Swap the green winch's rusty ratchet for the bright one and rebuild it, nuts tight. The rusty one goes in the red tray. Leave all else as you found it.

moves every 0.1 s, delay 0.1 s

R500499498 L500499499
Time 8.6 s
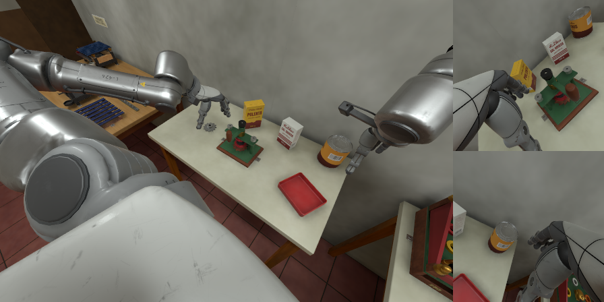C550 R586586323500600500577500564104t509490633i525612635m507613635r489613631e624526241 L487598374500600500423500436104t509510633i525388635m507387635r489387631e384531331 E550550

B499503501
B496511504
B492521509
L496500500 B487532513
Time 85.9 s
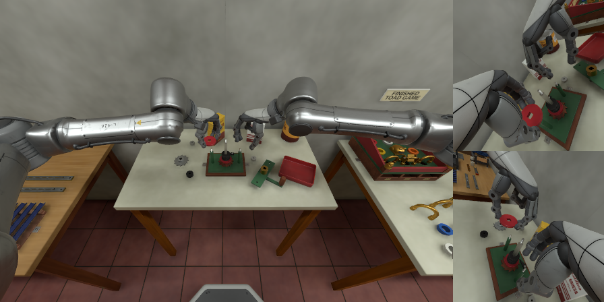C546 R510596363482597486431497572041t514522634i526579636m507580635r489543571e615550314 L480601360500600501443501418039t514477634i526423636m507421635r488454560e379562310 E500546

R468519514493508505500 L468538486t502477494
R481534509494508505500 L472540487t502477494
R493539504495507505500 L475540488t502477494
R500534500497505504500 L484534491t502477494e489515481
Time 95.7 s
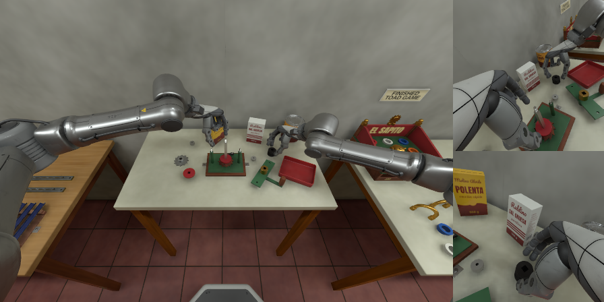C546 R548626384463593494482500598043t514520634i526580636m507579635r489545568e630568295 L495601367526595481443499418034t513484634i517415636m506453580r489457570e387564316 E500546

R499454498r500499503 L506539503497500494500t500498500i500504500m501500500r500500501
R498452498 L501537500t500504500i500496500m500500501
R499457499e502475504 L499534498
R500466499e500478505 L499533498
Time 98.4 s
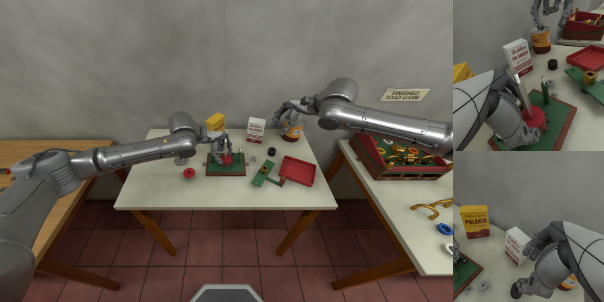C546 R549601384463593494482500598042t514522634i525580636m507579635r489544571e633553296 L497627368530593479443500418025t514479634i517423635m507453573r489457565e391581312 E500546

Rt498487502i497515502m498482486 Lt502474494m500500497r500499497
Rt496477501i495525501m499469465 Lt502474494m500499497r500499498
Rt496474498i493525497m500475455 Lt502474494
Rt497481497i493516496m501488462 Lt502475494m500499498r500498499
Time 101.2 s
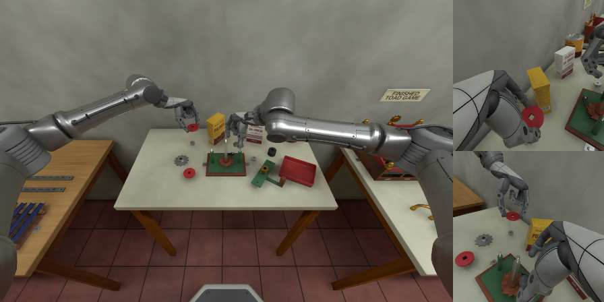C546 R500607369467593483454500589021t515524622i517576623m507547580r489543572e609565316 L461612396531593479443500418025t514479634i517423635m507452567r489453560e383566312 E500546

R493517497500498500500t500501500i500499500 L494537504t501475494e509518501
R499524498i500502501 L498528501t501475494e508512502
R501529498r500500501 L500517499t501475494
R501532499501500501500i500501500 L501510499t501475494
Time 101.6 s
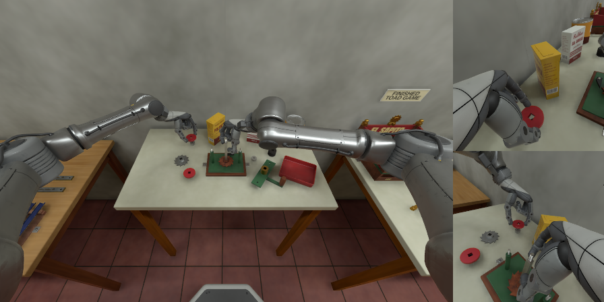C546 R497615368468593482452501588019t516526622i518575624m507547580r489543571e607572315 L458627398531593479444500417025t514479634i517423635m507452567r489453560e385572311 E500546

R500531499 Lt501475494
R500526499 Lt501475494
R501519499 Lt501475494
R501512499 Lt501475494
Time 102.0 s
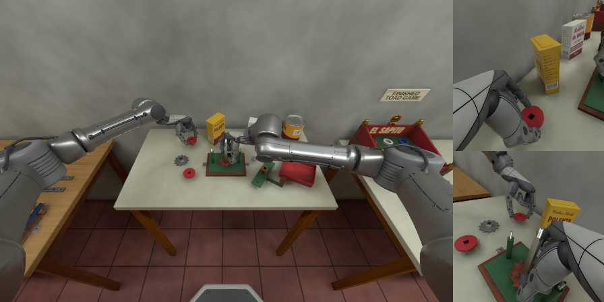C546 R497628368467593482452500588019t516526622i517575623m507547580r489543572e605580313 L458629398531593479444500417025t514479634i517423635m507452567r489453560e385573311 E500546

R500506499 Lt501475494
Lt501475494
Lt501475494
Lt501475494
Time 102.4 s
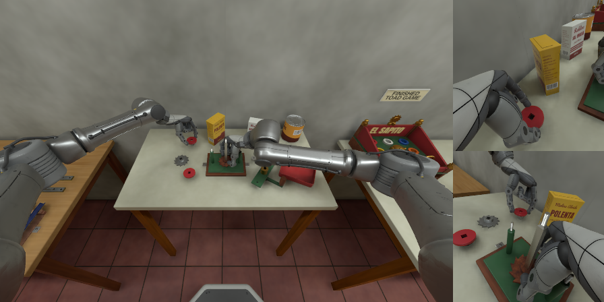C546 R497631368467593482452500588019t516526622i517575623m507547580r489543572e605581313 L458629398531593479444500417025t514479634i517423635m507452567r489453560e385573311 E500546

Lt501475494
Lt501475494
R501499499 Lt501475494
Lt500475494
Lt500475494
R501499499 Lt500475494
Lt500475494
Lt500475494
L500501499501500501500t500475494
L500504499501500502500t500475494
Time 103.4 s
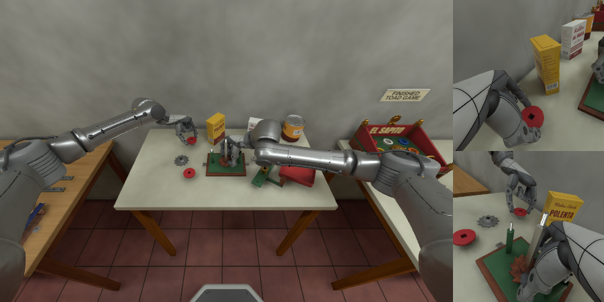C546 R497631368467593482452500588019t516526622i517575623m507547580r489543572e605581312 L458630399531593480444500417025t514479634i517423635m507452567r489453560e385573311 E500546

L500504499t500475494
L500501499501500501500t500475494
Lt500475494
Lt500475494
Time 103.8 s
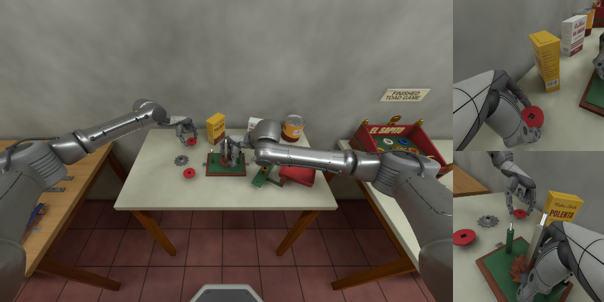C546 R497631368467593482452500588019t516526622i517575623m507547580r489543572e605581312 L458631399529594481444500417025t514479634i517423635m507452567r489453560e385573311 E500546

Lt500475494
R500500498t500503500i500497500 L500500499t500487498i502513498
R500502497t500504500i500495500 Lt500499500i500501500
R501503497500500499500t501504500 Lt500501500i500499500
Rt501504500i501495500 L501499499
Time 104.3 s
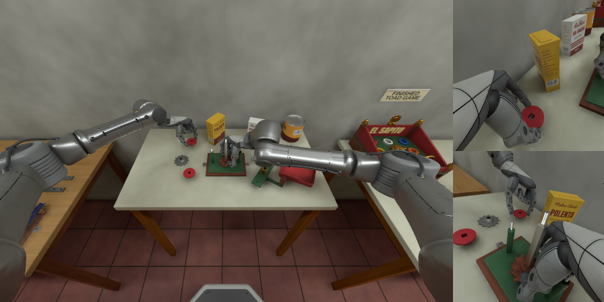C546 R497631368467593482452500588015t516529622i518572623m507547580r489543572e605581312 L458631399529594481444500417027t514480634i517421636m507452567r489453560e385574311 E500546

Rt501504500i501496500 Lt500501500i500500499
Rt501504500i500501500 Li500499500
R500501498t500505499i500495498r500500499 Lt499504500i500495500m500500501
Rt501516495i502484493m500500497r500500497 Lt499505499i500493500m500501506r500502505
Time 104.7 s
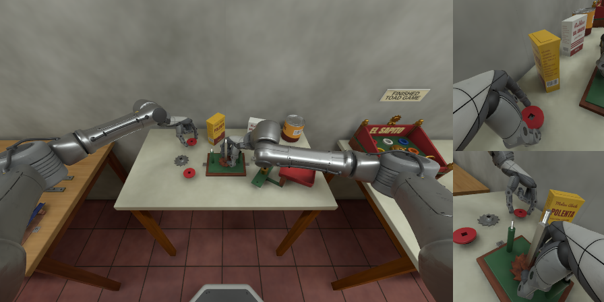C546 R497631368468593482452500588011t517531622i518570623m507547580r489543572e605581312 L458631399529594481444500417030t513482634i517420635m507452567r489453560e386574311 E500546

Rt502526490i505473486 L500496499t500503500i500495500m500502508r500503507
Rt503528488i506472484m500500496r500500497 L500490499m500502508r500503507
Rt503529488i506472484m500500497r500500497 L500485498m500500506r500501506
Rt503529488m500500497r500500497 L500483498m500499505
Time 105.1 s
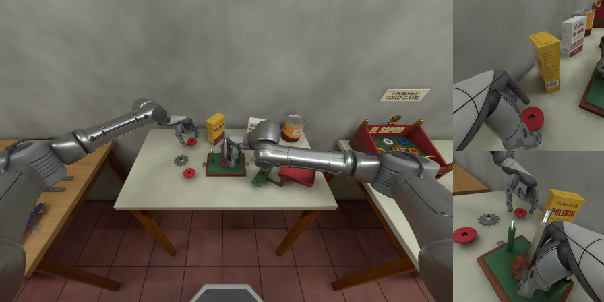C546 R497632368468593482452500588009t517533621i519568623m507548576r489543568e605581312 L458629399529594481444500417035t513485634i516414635m507454576r489457568e385572311 E500546

Rt503529488m500500497r500500497 L500487499r500500503
Rt503529487m500500497r500500497 L501493499
Rt503529487m500500497r500501497
Rt503529487m500500497r500501497
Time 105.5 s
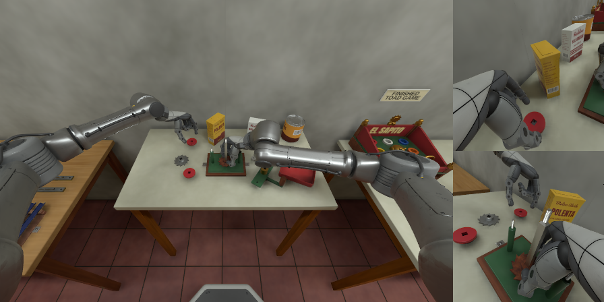C546 R497632368468593482452500588009t517533621i518568623m507548572r489543564e605581312 L458625399529594481444500417036t513485634i516414635m507453580r489457571e384571312 E500546

Rt503529487m500500497
Rt503529487m500500497r500501498 Li500499500
Rt503529487m500501498 Lt499506501i499492501
Rt503529487r500501499 Lt497515501i499483501
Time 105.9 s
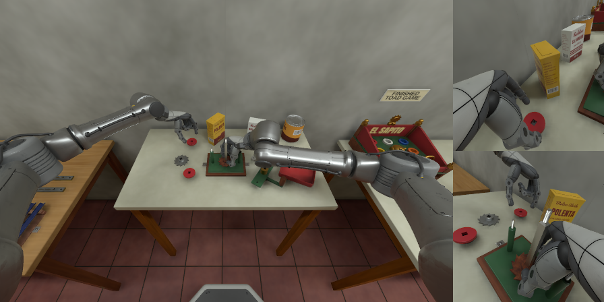C546 R497632368468593482452500588009t517533621i518568623m507548569r489545561e605581312 L458625399529594481444500417036t513485634i516413635m507453580r489457571e384571312 E500546

Rt503529487m500501499r499502499 Lt497521499i500478499
Rt503529487 Lt497518498i501483498
Rt503529487
Rt503529487 Lt499505499
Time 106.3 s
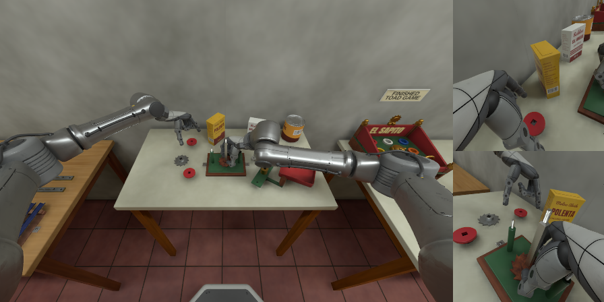C546 R497632368468593482452500588009t517533621i518568623m507549568r489547560e605581312 L458625399529594481444500417070t509507634i516389635m507453580r489457571e384571312 E500546

Rt503529487
Rt503529487
Rt503529487 L499500497500498500500t501494501i500503501
R500499499t503529487 L498500494500494500500t502491501i500507501
R500498499t503529487 L497501489500492499500t502489501i500509501
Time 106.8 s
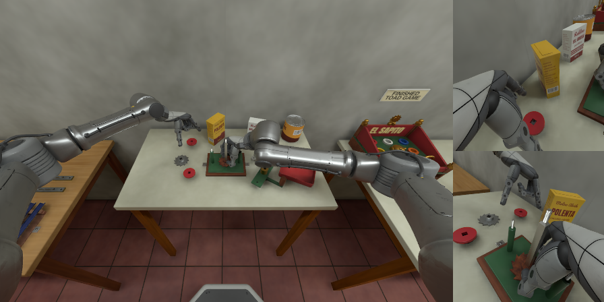C546 R497632368468593482452500588009t517533622i518568623m507549567r488547560e605581312 L457625398530594482447500415066t510505634i517391635m507453580r489457571e383571310 E500546

R500497499t502527488i505474485 L496502485500491499500t502490500i500510500
R500496499t501522492i504478489m500500499r500500499 L495503481500491500500t502490499i500510500
R500495499t501519493i503481491 L493503478500492500500t502491496i500510497
R500494498t502522492i502478489e500494503 L493504475500492499500t502491492i499510493e483504482
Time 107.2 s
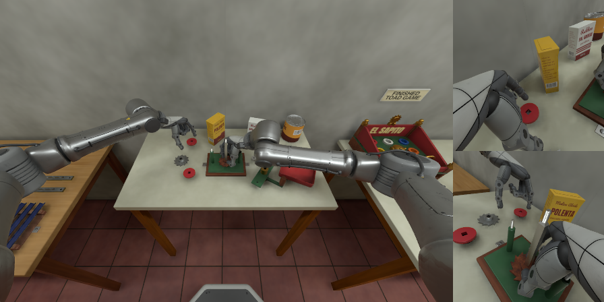C546 R498631368468593482452501588009t517533622i522568623m507549567r488547559e605581312 L455627390533593486459500409046t512491633i517405635m507453580r489457571e375573303 E500546

R499493498t502525490i501475486m500500501 L493504474500492499500t503491490i500510490
R500493499t503528487i506473483r500500501 L493503475500492499500t502490492i500510491
R500492499t503530486i506472482 L493503476499491499500t501496496i500504495
R500492499t504531485i506470481 L494503477499491500500t500499498i500504498
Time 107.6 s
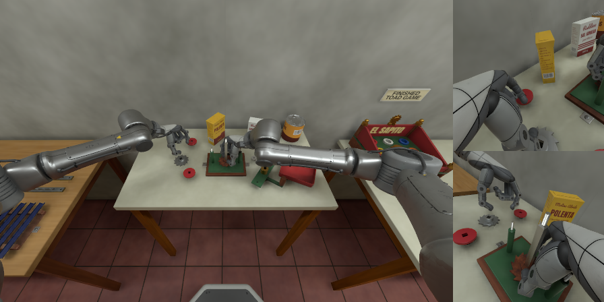C546 R497630367468593482452500588009t517533622i519568624m507549568r488547560e606579313 L452628380536593490471500404028t515480623i516418624m507453580r489457571e368576293 E500546

Rt504531485 L495503480500492500500i500503499
Rt503531485 L497502484500492499500
R501493499t504531485 L497502488499492499500t500498500i500502500
Rt504531485 L498501492500494500500t500499501i500500501
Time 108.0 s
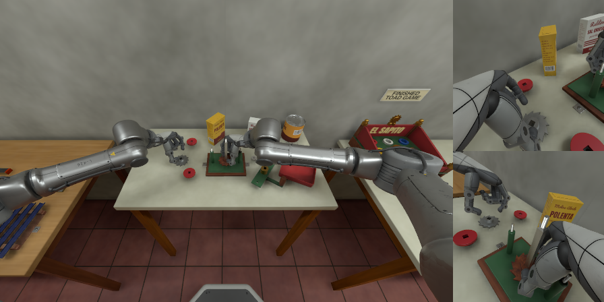C546 R498629368468593482452500588009t517533622i518568624m507549568r488547560e606579313 L450630374537593494484500401028t514481622i517421623m507453580r489457571e365580287 E500546

Rt504531485 L500500496500497500500t500494500i501506499m500500499r500500499
Rt504531485 Lt500499500i500501500m500500501r500499500
Rt504531485 Lm500500501r500499500
Rt504531485 Lt500499500m500500501r500500501
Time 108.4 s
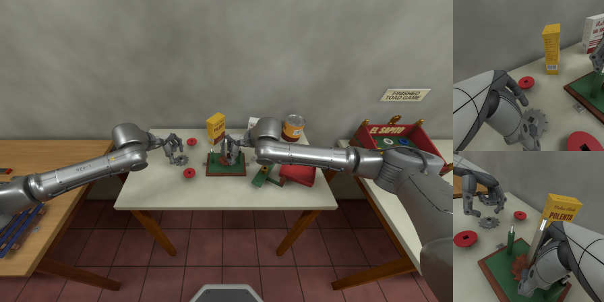C546 R498629368468593482452500588009t517533622i518568624m507549568r488547560e606579313 L450630373538593495487500401024t515479622i517423623m507453581r489456571e365581286 E500546

Rt504531485
Rt504531485 Li500499500
Rt504531485
Rt504531485
Rt504531485
Rt503531485
Rt503531485
Rt503531485 L501500498t500498500i500502500
R501495499t503531485 L502506498t501495500i501505500
R501493499t503531485 L502513499t501495500
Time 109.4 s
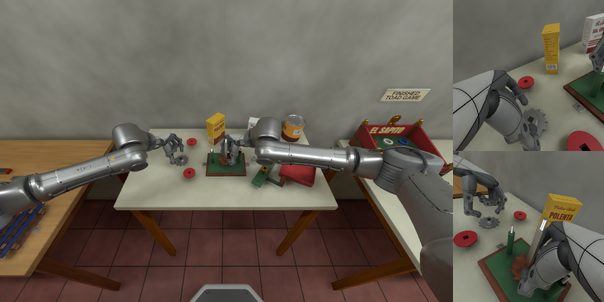C546 R498628368468593482452500588009t517533622i518568624m507549568r488547560e606579313 L450631373537593495486500401021t515475622i517423624m507453581r489457572e365582286 E500546

R501491499t503531485 L501515499t501495500i501505500
R501491499t503531485 L500512499501500501500t501495500i500505500
R501491499t503531485 Lt501495500i500505500
R501491499t503531485 L501501499t501495500i500505500
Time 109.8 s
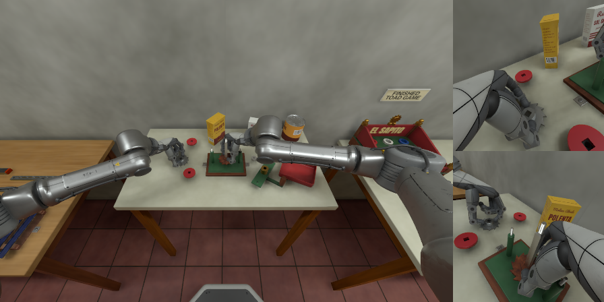C546 R498626368468593482452500588009t517533622i518568624m507549568r488547560e606577313 L450636373537593495486500401012t516469622i518429624m507453581r489457572e367585285 E500546

R500491499t503531485 Lt500499500i500501500
R500491499t503531485 Lt501489496i502511495m500500498r500500498
R501491499t503531485 Lt502477491i504522488m500500496r500500497
R501491499t503531485 Lt503470487i506528483r500500497
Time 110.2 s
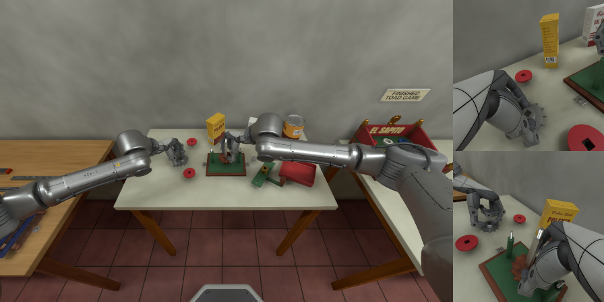C546 R498624368468593482452500588009t517533622i518568624m507549568r488547560e606576314 L450637373537593495486500401009t517468621i518431623m507453579r489456570e367586285 E500546

R501491499t503531485 Lt502473490i505525487m500500497r500500497
R501491499t503531485 Lt503471488i506527485m500500497r500500497
R501491499t503531485 Lt503471488m500500497r500500497
R500491499t503531485 Lt503471487i506527484m500500497r500500497
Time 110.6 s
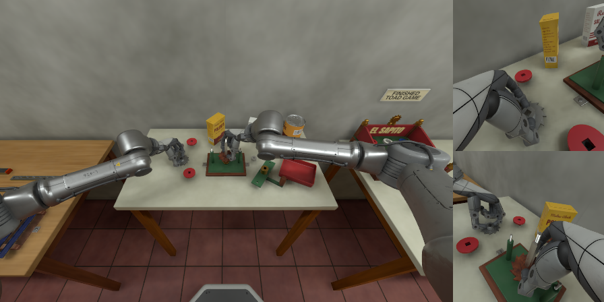C546 R498622368468593482452500588009t517533622i518568624m507549568r488547560e607575314 L450637373537593495486500401009t517467622i518431623m507453574r489456566e367585285 E500546

R500491499t503531485 Lt503471487m500500497r500499497
R501491499t503531485 Lt503471487m500500497r500499497
R501491499t503531485 L500499498t503471487m500500497r500499497
R501491499t503531485 Lt503471487m500500497
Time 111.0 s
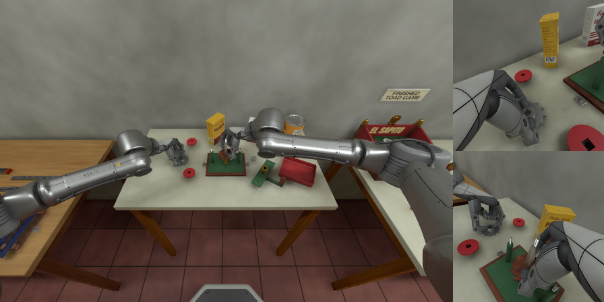C546 R498620368468593482452500588009t517533622i518568624m507549568r488547560e607574315 L450637373537593495486500401009t517467622i518431623m507453571r489455562e367585285 E500546

R501491499t503531485 Lt503471487m500499497r500499498
R501492499t503531485 Lt502476491i505523488
R501493499t503531485 Lt501481493i503518491m500499498r500499498
Rt503531485 Lt500487496i502513495m500499498r500499498
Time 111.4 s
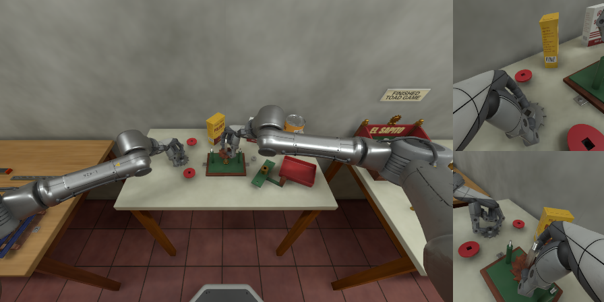C546 R498618368468593482452500588009t517533622i518568624m507549568r488547560e607572315 L450637373537593495486500401009t517467622i518431623m507452568r489454560e367585285 E500546

Rt503531485 Lt501485495i503516494m500499499r500499499
Rt503531485 Lt500488496i502513495
Rt503531485 Lt501483494i503517492m500500501
R500495499t503531485 Lt501483494
R500493499t503531485 Lt500487496i502513495
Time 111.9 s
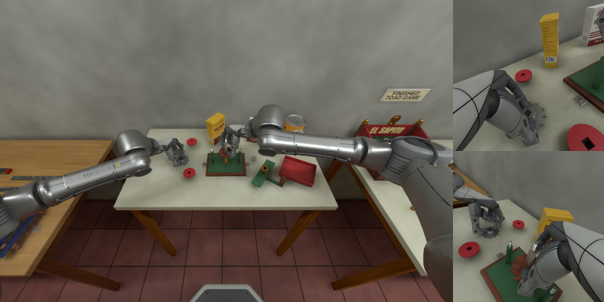C546 R498618368468593482452500588009t517533622i518568624m507549568r488547560e607572315 L450637373537593495486500401010t517467622i518431623m507451567r489453559e367585285 E500546

R501492499t503531485 Lt500487496
R501491499t503531485 Lt501486495i503514494r500500501
R501491499t503531485 Lt501483494i503517492
R501491499t503531485 Lt501483494
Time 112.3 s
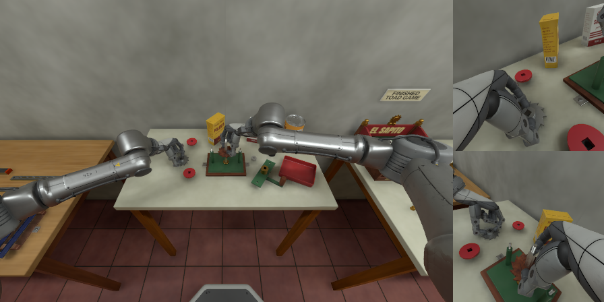C546 R498616368468593482452500588009t517533622i518568624m507549568r488547560e607571315 L450637373537593495486500401010t517467622i518431623m507451567r489453560e367585285 E500546

R501491499t503531485 Lt501488496i502513495
R500491499t503531485 Lt500487496
R500491499t503531485 Lt500487496
R501491499t503531485 Lt500487496
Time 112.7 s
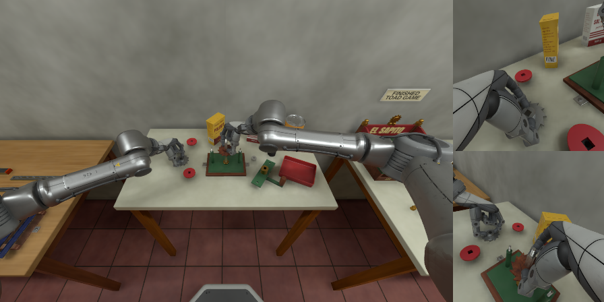C546 R497614368468593482452500588009t517533622i518568624m507549568r488547560e607570316 L450637373537593495486500401010t517467622i518431623m507451567r489453560e367585285 E500546

R501491499t503531485 Lt500487496
R501491499t503531485 Lt500487496
R500491499t503531485 Lt501487496
R500492499t503531485 Lt500486496i502514494
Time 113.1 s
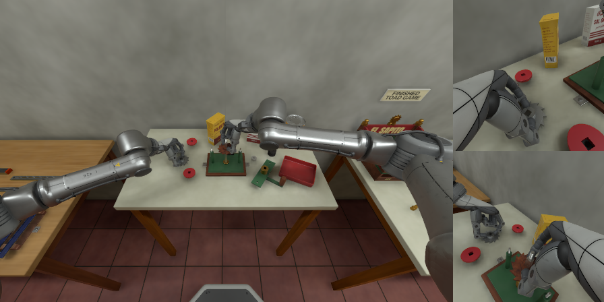C546 R498612368468593482452500588009t517533622i518568624m507549568r488547560e607569316 L450637373537593495486500401010t517467622i518431623m507451567r489453560e367585285 E500546

R501492499t503531485 Lt501487496i502513495
R501491499t503531485 Lt500487496
R500491499t503531485 Lt501484495i503516493
R500491499t503531485 Lt501481493i503519491
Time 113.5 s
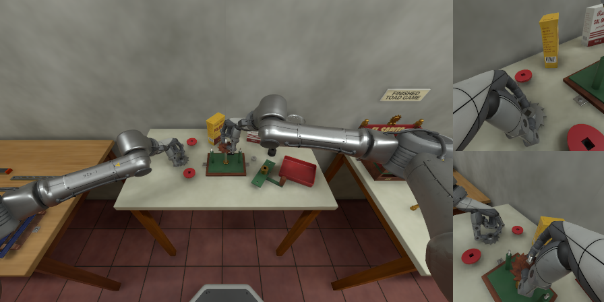C546 R497610368468593482452500588009t517533622i518568624m507549568r488547560e607567316 L450637373537593495486500401010t517467622i518431623m507451567r489453560e367585285 E500546

R501491499t503531485 Lt501482493i503518491
R501492499t503531485 Lt501486495i503514494r500500499
R501492499t503531485 Lt500487496i502512495
R501491499t503531485 Lt500487496
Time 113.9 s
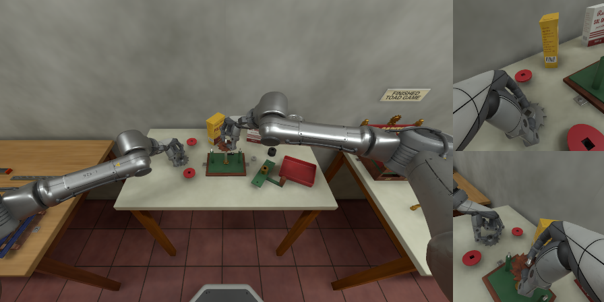C546 R498608368468593482452500588009t517533622i518568624m507549568r488547560e608566316 L450637373537593495486500401010t517467622i519431623m507451567r489453560e367585285 E500546

R501491499t503531485 Lt501487496
R500491499t503531485 Lt500487496r500500501
R500491499t503531485 Lt500487496
R501491499t503531485 Lt500487496
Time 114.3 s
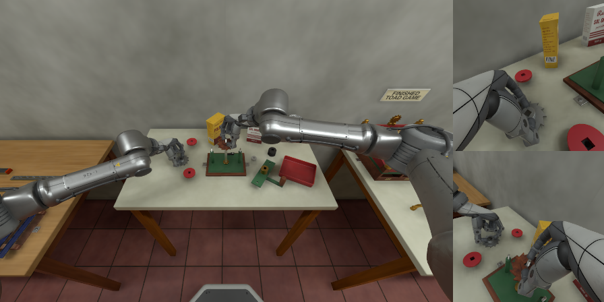C546 R497606368468593482452500588009t517533622i518568624m507549568r488547560e608565317 L450637373537593495486500401010t517467622i518431623m507451567r489453560e366585285 E500546

R501491499t503531485 Lt500487496
R500491499t503531485e499494502 Lt500487496
R501491499t503531485e499494502 Lt500487496
R501492499t503531485e499495502 Lt500487496
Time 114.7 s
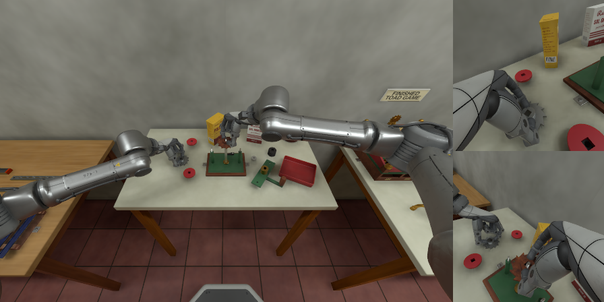C546 R498604368468593482452500588009t517533622i518568624m507549568r488547560e608563317 L450637373537593495486500401010t517467622i518431623m507451567r489453560e367586285 E500546

R500492499t503531485e499495502 Lt501486495i503514494
R500492499t503531485e499494502 Lt501483494i503517492
R501493499t502531485 Lt501483494
Rt502531485 Lt501487496i502513495
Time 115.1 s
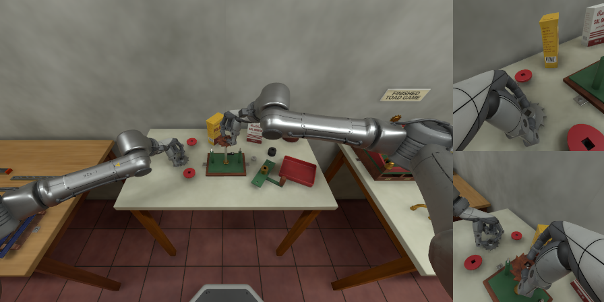C546 R498602368468593482452500588009t517533622i518568624m507549568r488547560e608562317 L450637373537593495486500401010t517467622i518431623m507451567r489453560e367585285 E500546

Rt502531485 Lt500487496
Rt502531485 Lt501486495i503514494
Rt502531485 Lt500487496i502513495
R500495499t502531485 Lt501487496
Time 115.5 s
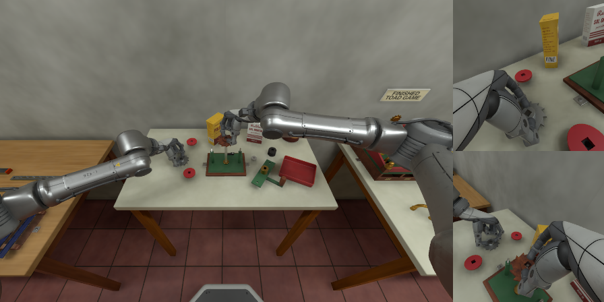C546 R498602368468593482452500588009t517533622i518568624m507549568r488547560e608562317 L450637373537593495486500401010t517467622i519431623m507451567r489453560e367585285 E500546

R500493499t502531485 Lt500487496
R501492499t502532485 L501497499t500486495i502514494
R501492499t502532485 L500494499t500487496i502513495
R501492499t502531485 L500489499t500487496
